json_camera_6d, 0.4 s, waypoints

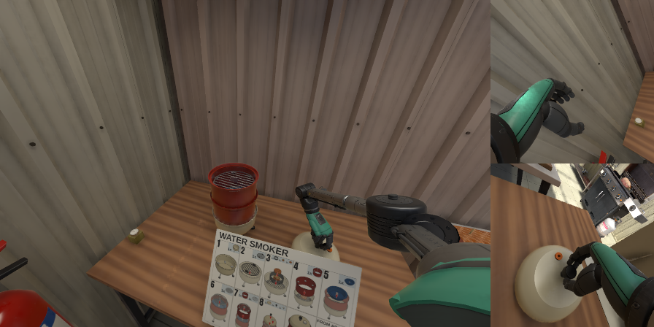R 304 322 681, -3 89 45, 49 41 -77, 27, tips 15 26 124, 24 69 125, 7 68 125, -9 41 58, -22 41 53. L -504 -71 287, -23 67 71, 48 71 -52, 58, tips 15 -10 124, 21 -83 125, 4 -83 126, -13 -84 122, -27 -86 109. Base. Head -23 26. Camera 691, 1 -88 -47
{"right": {"position": [0.304, 0.322, 0.681], "rotation": [0.869, -0.202, 0.452, 0.494, 0.409, -0.767], "gripper": 0.027, "thumb": [0.015, 0.026, 0.124], "index": [0.024, 0.069, 0.125], "middle": [0.007, 0.068, 0.125], "ring": [-0.009, 0.041, 0.058], "little": [-0.022, 0.041, 0.053]}, "left": {"position": [-0.504, -0.071, 0.287], "rotation": [0.847, -0.223, 0.483, 0.480, 0.709, -0.516], "gripper": 0.058, "thumb": [0.015, -0.010, 0.124], "index": [0.021, -0.083, 0.125], "middle": [0.004, -0.083, 0.126], "ring": [-0.013, -0.084, 0.122], "little": [-0.027, -0.086, 0.109]}, "base": [0.000, 0.000, 0.000], "head": [-0.394, 0.450]}

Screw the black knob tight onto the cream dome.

{"right": {"position": [0.305, 0.323, 0.681], "rotation": [0.277, -0.437, 0.856, 0.961, 0.148, -0.236], "gripper": 0.041, "thumb": [0.015, 0.019, 0.124], "index": [0.024, 0.074, 0.125], "middle": [0.007, 0.074, 0.125], "ring": [-0.010, 0.041, 0.062], "little": [-0.021, 0.039, 0.056]}, "left": {"position": [-0.504, -0.071, 0.287], "rotation": [0.847, -0.223, 0.483, 0.480, 0.709, -0.516], "gripper": 0.058, "thumb": [0.015, -0.010, 0.124], "index": [0.021, -0.083, 0.125], "middle": [0.004, -0.083, 0.126], "ring": [-0.013, -0.084, 0.122], "little": [-0.027, -0.085, 0.109]}, "base": [0.000, 0.000, 0.000], "head": [-0.394, 0.450]}
